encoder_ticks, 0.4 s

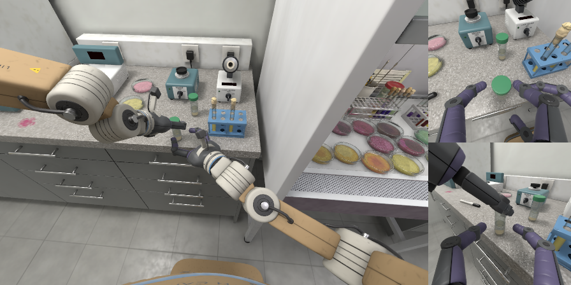R joints 28 1 -64 92 13 -32 111, 470 133 66, 72 67 -20, 68 -73 0, 47, tips 0 -32 146, 0 32 147. L joints 108 32 -119 120 -46 -44 -116, 507 172 90, 74 -18 -64, -23 -97 0, 47, tips 0 32 146, 0 -32 147. Torso joints 525. Camera 97 8 480, 65 5 -76, 8 -100 0
2370,2054,1324,3090,2196,1686,3314,47,0,-32,146,0,32,147,3276,2409,689,3417,1523,1542,731,47,0,32,146,0,-32,147,525

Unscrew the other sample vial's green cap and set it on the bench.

2370,2054,1324,3090,2196,1686,3314,47,0,-33,146,0,32,147,3303,2404,702,3430,1479,1567,778,48,0,32,146,0,-32,147,525
